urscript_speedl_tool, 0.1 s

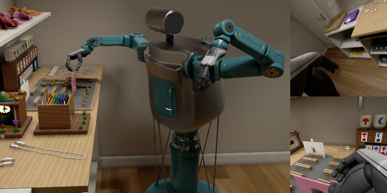R -397 501 2144, 4 71 -70, -100 0 -6, 15, tips 15 32 124, 24 62 125, 7 62 125. L 239 392 1434, 0 100 0, 52 0 85, 96, tips 15 12 123, 21 -106 124, 4 -106 125. Base. Camera 638, 0 30 96, 100 -1 0

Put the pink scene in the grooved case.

speedl(in_tool([0.000, 0.000, 0.000, 0.00, 0.00, 0.00]), a=5) # right
rq_move(214) # right
set_thumb([0.000, 0.000, 0.000]) # right
set_index([0.000, 0.000, 0.000]) # right
set_middle([0.000, 0.000, 0.000]) # right
speedl(in_tool([0.000, 0.000, 0.000, 0.00, 0.00, 0.00]), a=5) # left
rq_move(0) # left
set_thumb([0.000, 0.000, 0.000]) # left
set_index([0.000, 0.000, 0.000]) # left
set_middle([0.000, 0.000, 0.000]) # left
set_base([0.000, 0.000, 0.00])
